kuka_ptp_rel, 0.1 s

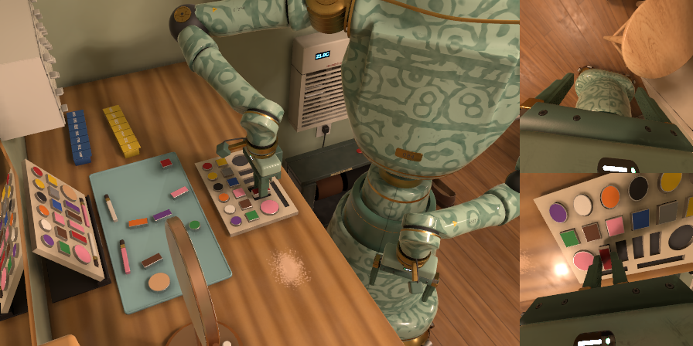R joints 58 75 -83 134 87 -90 135, 302 -303 840, 0 0 -100, -72 -70 0, 17. L joints 17 8 -45 94 51 -117 85, 346 59 686, 0 0 -100, 0 -100 0, 110. Torso joints 323. Base. Camera 1029 -32 1651, -67 -25 -70, -36 93 1

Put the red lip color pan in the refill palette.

R: PTP_REL {A1 -0.05, A2 -0.12, A3 -0.07, A4 0.12, A5 -0.24, A6 -0.19, A7 -0.03}
R: GRIP(14.6)
